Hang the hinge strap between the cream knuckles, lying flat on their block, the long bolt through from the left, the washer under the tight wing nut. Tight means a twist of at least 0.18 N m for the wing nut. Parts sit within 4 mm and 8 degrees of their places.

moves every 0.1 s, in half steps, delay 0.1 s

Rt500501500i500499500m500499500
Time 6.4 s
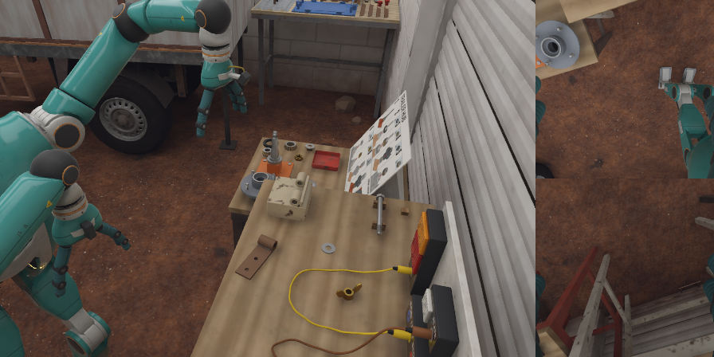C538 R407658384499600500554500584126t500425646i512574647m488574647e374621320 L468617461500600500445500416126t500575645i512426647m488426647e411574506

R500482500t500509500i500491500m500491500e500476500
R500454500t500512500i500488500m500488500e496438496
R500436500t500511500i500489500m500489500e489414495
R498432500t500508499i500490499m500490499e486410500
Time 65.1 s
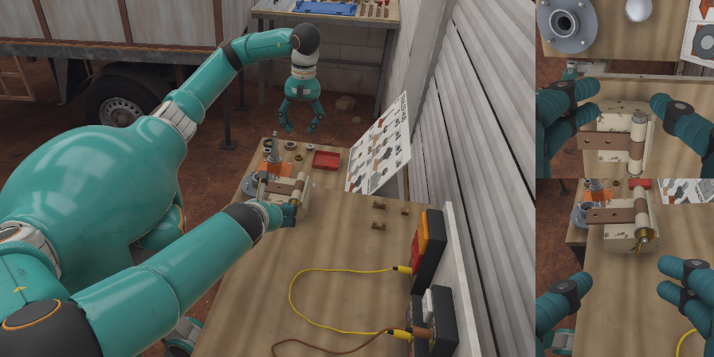C538 R496639404519557580597499478052t500465646i512534646m488534647e450583295 L517636484500600500597500476040t500529645i512472647m488471647e469605533

done
